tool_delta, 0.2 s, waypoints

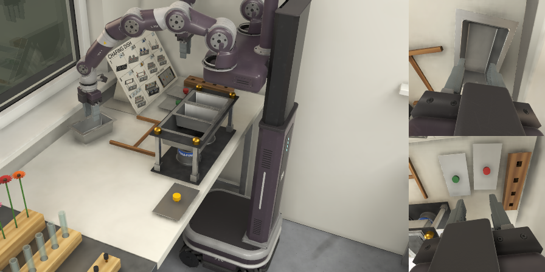R -54 840 1942, 0 100 0, 30 0 95, 47. L -423 982 1603, -1 100 -1, -75 0 66, 44. Base. Camera 1861, 2 55 83, 100 -4 0

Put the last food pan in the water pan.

R500499501500500500500 L500500530500500501500 B500500500
